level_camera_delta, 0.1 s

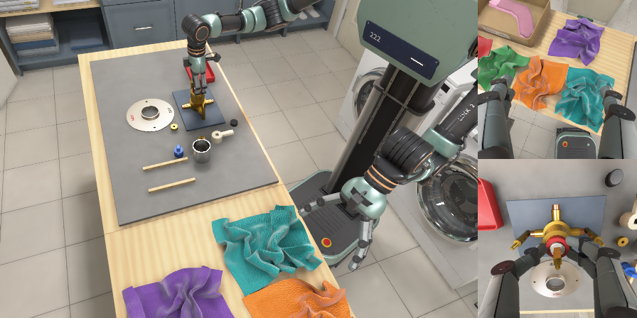R -92 817 981, 0 100 0, 36 0 -93, 28, tips 0 -24 146, 12 20 147, -12 21 147. L 241 654 326, -45 82 -36, -62 0 79, 126, tips 0 75 145, 12 -74 147, -12 -74 147. Base. Camera 933, 6 78 62, 100 -7 0

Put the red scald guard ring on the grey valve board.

R500498500500500500483t500527488i500481492m500480492 L500500500 B500500500
